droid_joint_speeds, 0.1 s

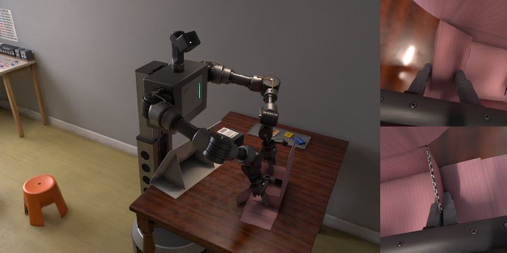R joints 80 14 -115 83 -48 -31 -30, 620 -115 18, 46 4 -89, 8 -100 0, 3. L joints 85 15 -108 92 -62 -23 -11, 579 94 76, 33 -7 -94, 6 -99 9, 46. Torso joints 743. Base. Camera 921 -1431 1184, -42 76 -50, 87 49 1

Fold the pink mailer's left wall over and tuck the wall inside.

[-0.04, -0.01, -0.02, -0.08, 0.06, 0.02, -0.06, 0.97, -0.03, 0.00, -0.02, -0.05, 0.05, 0.00, -0.06, 0.59, 0.000, 0.000, 0.000, 0.00]
